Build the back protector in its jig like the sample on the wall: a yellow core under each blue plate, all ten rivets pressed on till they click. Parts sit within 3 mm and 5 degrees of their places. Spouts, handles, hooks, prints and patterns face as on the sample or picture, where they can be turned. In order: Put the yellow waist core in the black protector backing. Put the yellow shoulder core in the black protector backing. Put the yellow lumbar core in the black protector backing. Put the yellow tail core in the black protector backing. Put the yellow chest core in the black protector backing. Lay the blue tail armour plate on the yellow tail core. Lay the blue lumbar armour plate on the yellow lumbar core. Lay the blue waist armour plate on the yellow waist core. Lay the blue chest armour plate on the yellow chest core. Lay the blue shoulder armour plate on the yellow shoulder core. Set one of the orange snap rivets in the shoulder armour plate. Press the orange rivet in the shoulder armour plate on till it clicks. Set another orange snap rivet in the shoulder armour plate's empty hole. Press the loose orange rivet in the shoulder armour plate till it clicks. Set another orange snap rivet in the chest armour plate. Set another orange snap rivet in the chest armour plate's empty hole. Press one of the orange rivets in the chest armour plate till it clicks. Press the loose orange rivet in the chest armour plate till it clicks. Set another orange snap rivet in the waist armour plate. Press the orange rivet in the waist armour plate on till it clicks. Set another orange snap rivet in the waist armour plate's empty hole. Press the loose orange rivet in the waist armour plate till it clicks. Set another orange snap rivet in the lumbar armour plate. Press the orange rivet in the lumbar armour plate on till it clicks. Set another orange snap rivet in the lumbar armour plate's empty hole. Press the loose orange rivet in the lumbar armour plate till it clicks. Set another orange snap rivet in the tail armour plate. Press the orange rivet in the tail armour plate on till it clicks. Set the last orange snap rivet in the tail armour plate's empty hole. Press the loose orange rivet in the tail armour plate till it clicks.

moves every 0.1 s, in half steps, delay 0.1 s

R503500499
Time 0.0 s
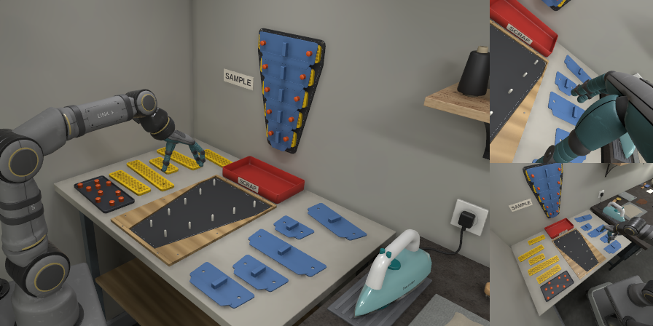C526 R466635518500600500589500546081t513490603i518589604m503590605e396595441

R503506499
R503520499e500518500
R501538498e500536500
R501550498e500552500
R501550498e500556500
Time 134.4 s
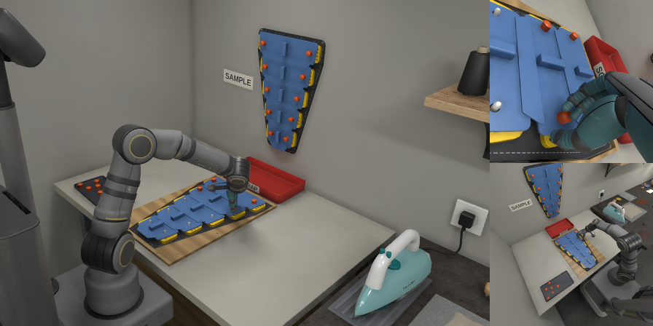C526 R500691557500600502498498600025t513520605i518559606m503556604e441612498

R462480540495490501500
R430480574497482501500i500499500m500506503e476500513
R406486595497476501500i501500500m500500499e472504523
R395492605500474500500m500497498e474508531
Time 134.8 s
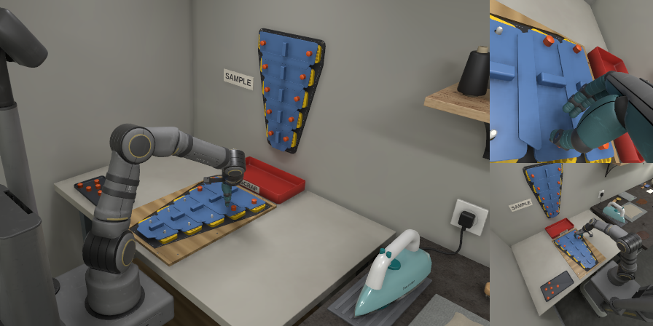C526 R493688564500600500492500600027t513520605i517558605m504562608e439612498

R394498607500472500500m500496497e478512536
R405502597502476501500e483514536
R423506577500480500500e487516534
R450506552502486501500
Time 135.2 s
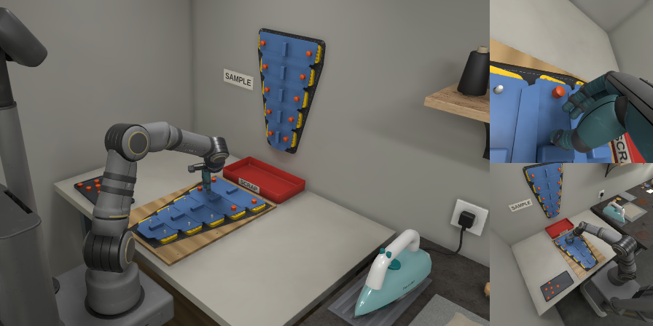C526 R477688581500600499477501597025t513520605i517558605m504558605e435613503

R475504527
hold
R499500502
R501500498500500500500
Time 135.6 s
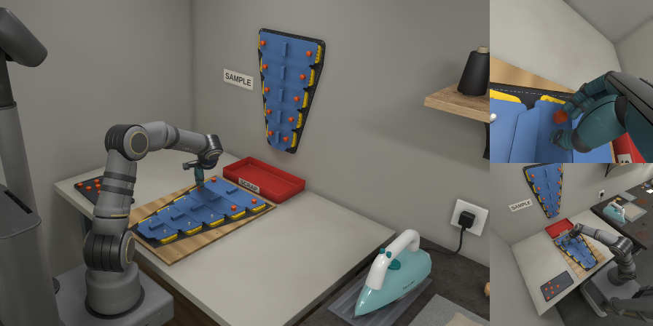C526 R472688586500600500472500596025t513520605i517558605m504558605e434615506

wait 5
R503498499
hold
hold
R503500499
hold
hold
R503504499
R503510499
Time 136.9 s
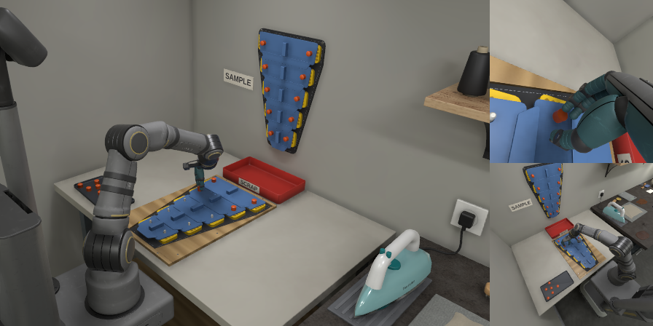C526 R472688586500600500472500596025t513520605i517558605m504558605e434615506

R503516499
R501522498
R501528498
R501538498
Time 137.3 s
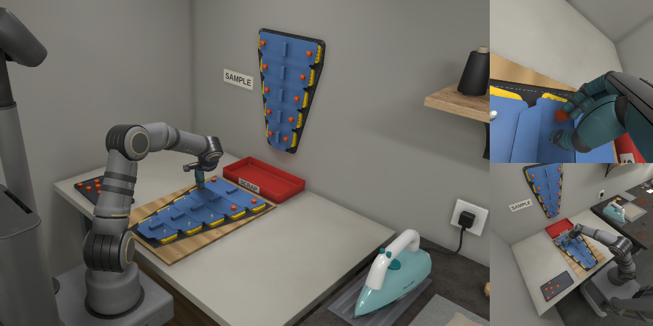C526 R472690586500600500473500596025t513520605i517558605m504557605e434615507

R501538498m500501501
hold
Rm500503502
Ri501503502
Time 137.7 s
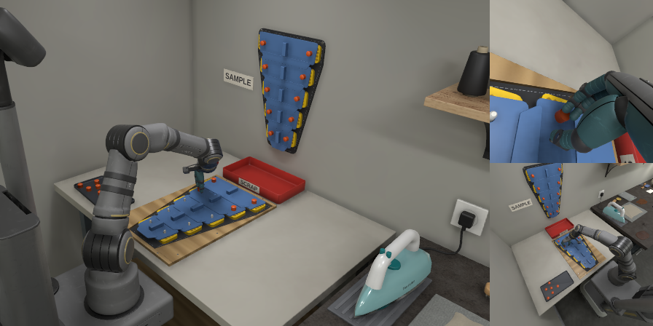C526 R472691587500600503473497596023t513520605i517556604m504556604e435615507

Rm500504503
Ri501504502m499505503
hold
R502536497i501505502m499506503e512504503
Re521502496
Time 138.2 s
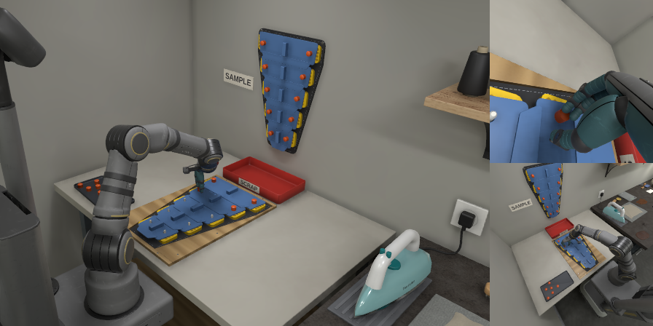C526 R472691587500600503473497596023t513520605i518556604m504556604e435615507

Rm499507504e527500493
R502524497t500497500i501510502m499512503e524500491
R502504497i501511502m499513503e514496488
R480488498493508500500i501512502m499513503
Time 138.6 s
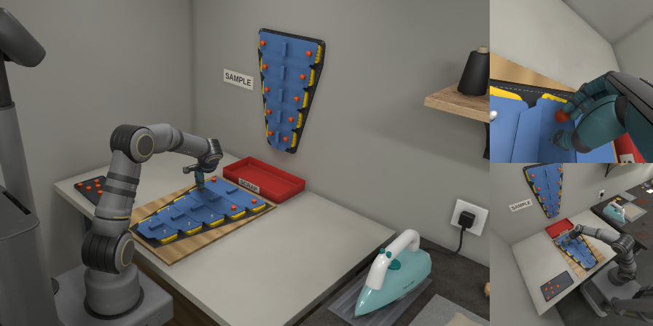C526 R472690586500600503473497596026t513519605i518558605m504558604e438615505

R434480500494522499500m499511503
R386478499496540500500m500501500
R353484496498552499500i500497499m501494498
R344492495498556499500i499494499m501493498
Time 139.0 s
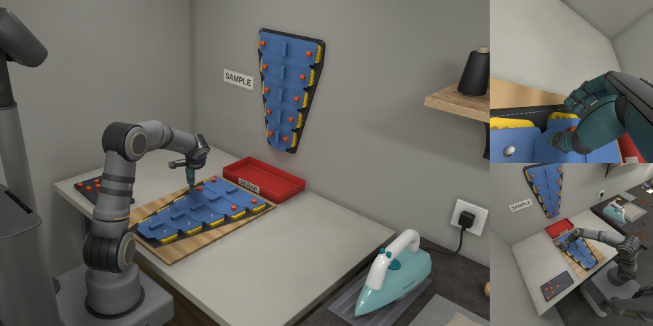C526 R461688586500600499486501599038t513517605i518568607m503568607e434611499

R349498498500552500500
R356498500502550501500
R358498499502550501500
R356498500502552501500i500499500
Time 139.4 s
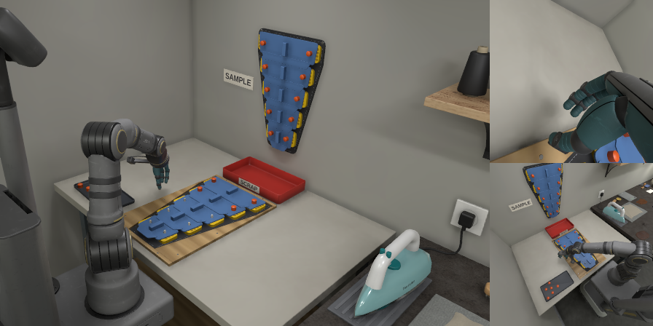C526 R436688586500600499516501599033t513517605i518562606m503562605e425607490

R351498499502554501500
R344498500503556499500
R339500499501558498500
R337502500501560498500e390544527
